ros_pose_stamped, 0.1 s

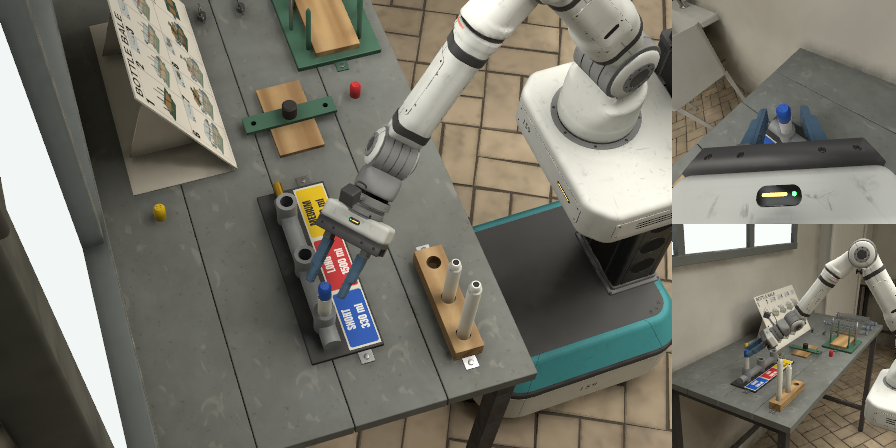R 656 215 141, 65 52 -56, 63 -78 0, 46. Base. Camera 937 976 1617, -19 -49 -85, -94 34 1
pose: {position: {x: 0.6556, y: 0.2149, z: 0.1411}, orientation: {x: -0.833, y: -0.294, z: -0.442, w: 0.155}}
gripper: {position: 0.0457}
base: {forward: 0.0000, left: 0.0000, turn_left: 0.000}

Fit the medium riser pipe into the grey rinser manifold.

pose: {position: {x: 0.6334, y: 0.2048, z: 0.1662}, orientation: {x: -0.837, y: -0.288, z: -0.439, w: 0.154}}
